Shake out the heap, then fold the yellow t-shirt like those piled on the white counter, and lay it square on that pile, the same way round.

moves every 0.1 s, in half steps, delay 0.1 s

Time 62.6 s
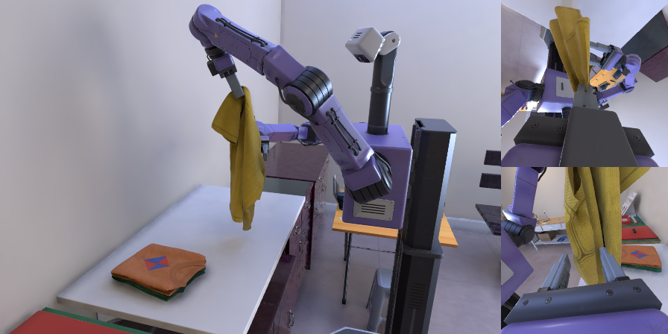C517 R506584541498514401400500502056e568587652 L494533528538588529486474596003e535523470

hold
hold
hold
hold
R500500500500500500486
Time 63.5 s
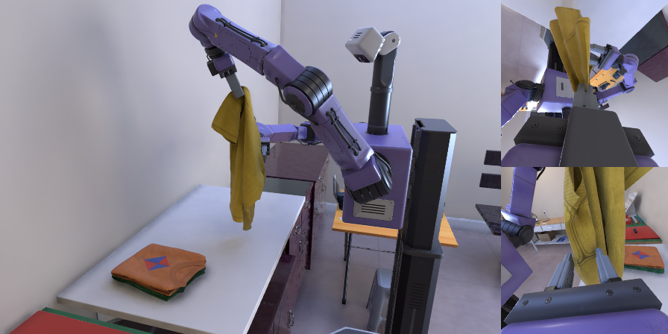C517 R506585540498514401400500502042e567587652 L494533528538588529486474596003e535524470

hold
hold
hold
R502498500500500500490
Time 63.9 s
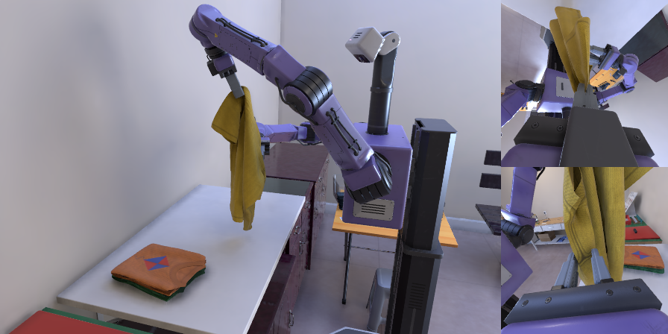C517 R506585540498514401400500502028e567587652 L494533528538588529486474596003e535524470

R502498500500500500490
R500498500500500500496
R500500500
hold
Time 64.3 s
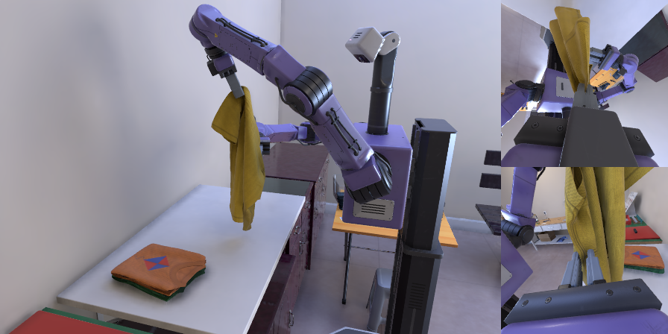C517 R506585540498514401400500502014e567587652 L494533528538588529486474596003e535524470

hold
R500500500500500500493
R500500500500500500493
R500500500500500500495
hold
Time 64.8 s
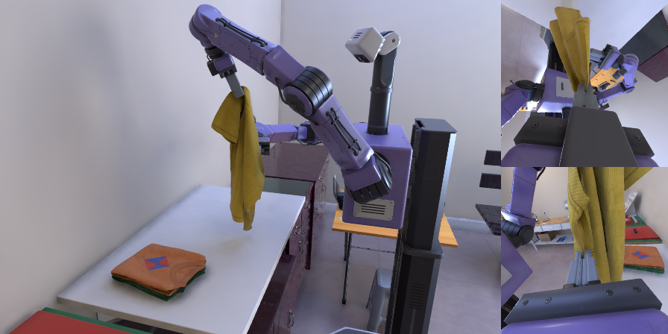C517 R506585540498514401400500502004e567587652 L494533528538588529486474596003e535524470

hold
hold
hold
hold
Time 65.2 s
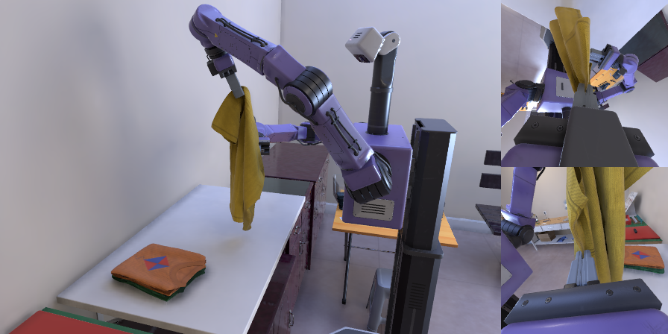C517 R506585540498514401400500502002e567587652 L494533528538588529486474596003e535524470

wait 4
R506498508506502500500 L504500498500496500500
R511494518512504500500 L506502496500490500500
R517492527518506503500 L510502496500484500500
R521488531520508503500 L512504494500480500500
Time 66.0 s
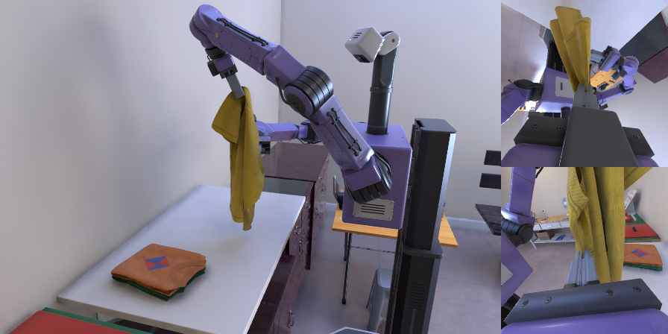C517 R507584542496519402400500504002e569584654 L494533527537588531482474595003e536523468

R523486535522508503500 L514504497498476502500
R525484539524508501500 L514506495498476502500
R524480543526508501500 L514506495498474502500
R526478545526510501500 L514506495500474502500
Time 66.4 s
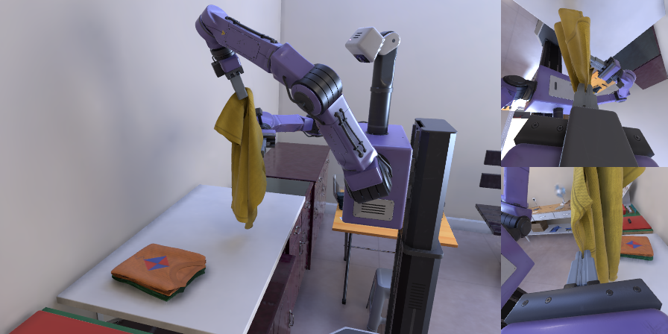C517 R511582548491531405400498508002e575577657 L497534527532588534470475592003e540522462

R526474547528510501500 L516506495500470502500
R528470549528510501500 L516506493500470502500
R528464551530510501500 L516506493498468502500e524502457
R528460551532510501500 L516506493498468502500e516510453
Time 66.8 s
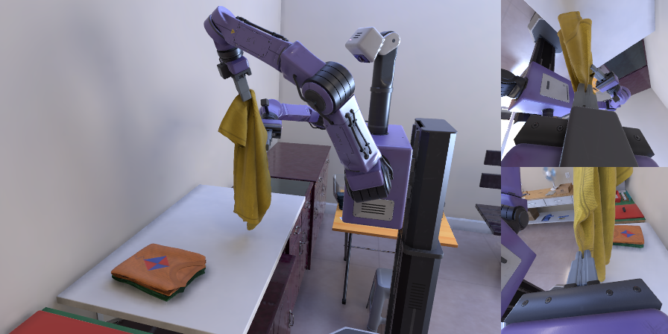C517 R515578555486545412401496513002e583569660 L499535526525589539456475586003e545520456

R526456551532510501500 L516506493498468502500e510516450
R524452551532512501500 L518506493500468502500e510516452
R524448549532512501500 L518506493500468502500e510516454
R524444549532512503500 L518506493498468502500e508518456
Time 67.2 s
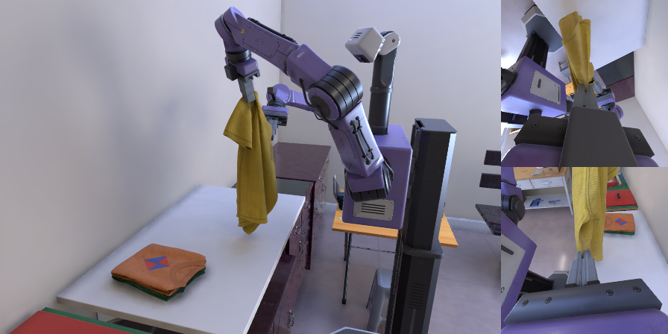C517 R519570563481559422402492519002e589561661 L502536525517589542442475577003e546523448

R524444545532510503500 L518506495498468502500e507518460
R523442541532510501500 L518506495498466502500e505520462
R521442537532510501500 L516508495498466500500e505520464
R519442533532512501500 L516506493498468500500e503520466
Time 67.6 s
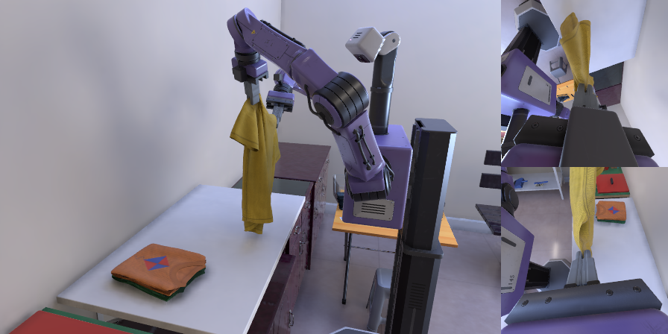C517 R523561570476571434403488522002e593554660 L505537524508590543429475566003e547526442

R517444529532512503500 L516506493500468500500e503520468
R515446525530512503500 L516506493500470502500e501520472
R515448521530510501500 L516506495498470502500e501520474
R513450518528510501500 L516506495498472502500e499520478
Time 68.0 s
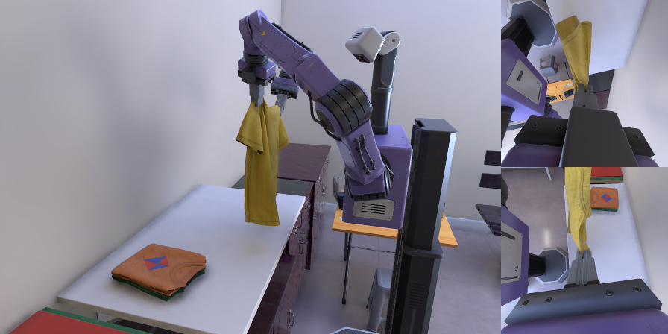C517 R526552575471581449405482526002e595546656 L507538523500590543419475552003e548529437

R513454516526510501500 L514506495498472502500e499518480
R511458514526510501500 L514506495498474502500e505512482
R512460510524508501500 L514504495500474502500e511506484
R510464508524508501500 L514504495500476502500
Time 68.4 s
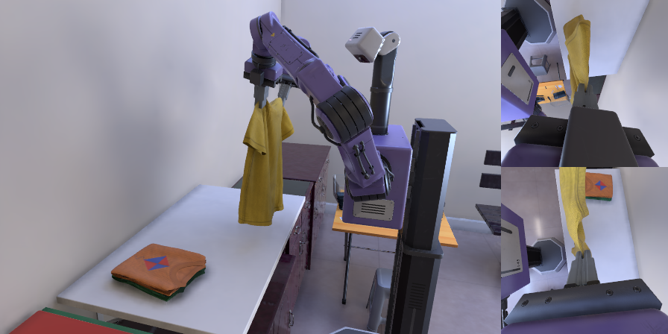C517 R528545577469587463406478528002e595538651 L509539522493591542412475540003e548531434

R510468506522508503500 L510506496500478500500
R510472506520506503500 L506506498498482500500
R506480504
R504490502506502500500
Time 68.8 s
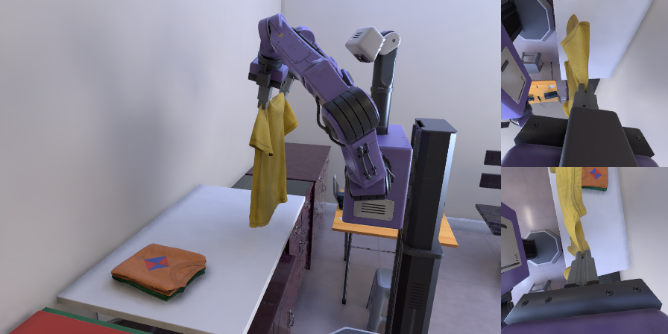C517 R529541578467591474408474528002e596533647 L511540521488591540408474530003e550531433

R500496502 L500500500500498500500
hold
hold
hold
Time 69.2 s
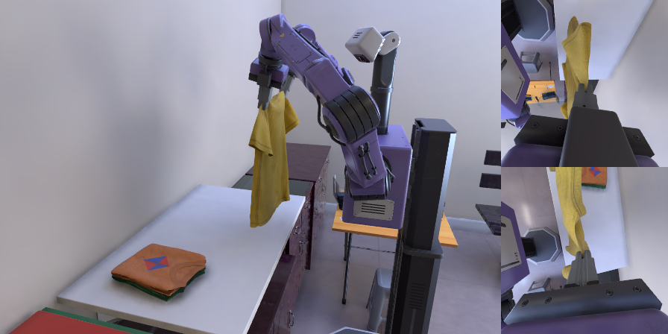C517 R529540578467591475408474529002e596532646 L511540521488591540408474530003e550531433

hold
hold
hold
hold
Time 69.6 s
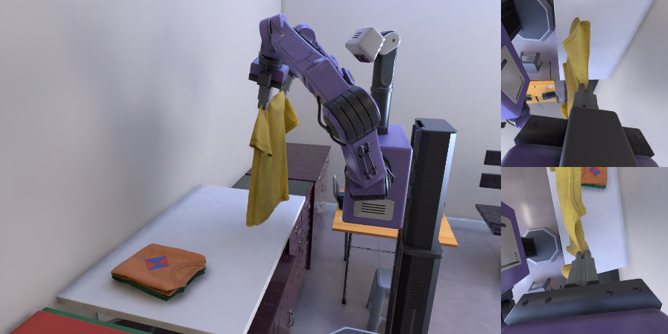C517 R529540578467591474408474529002e596532646 L511540521488591540408474530003e550531433

hold
hold
hold
hold
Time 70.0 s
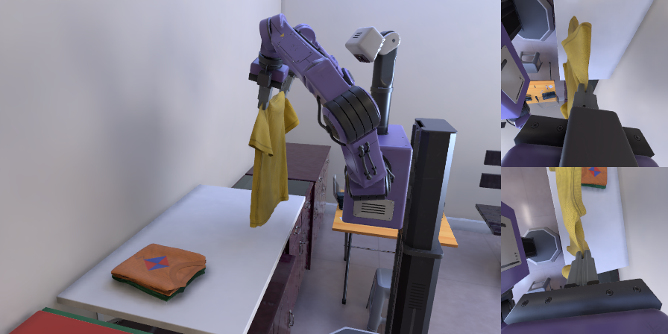C517 R529540578467591474408474529002e596532646 L511540521488591540408474530003e550531433

hold
hold
hold
hold
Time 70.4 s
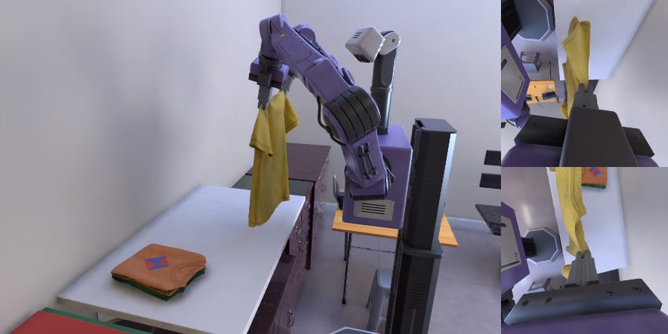C517 R529540578467591474408474529002e596532646 L511540521488591540408474530003e550531433

hold
hold
hold
hold
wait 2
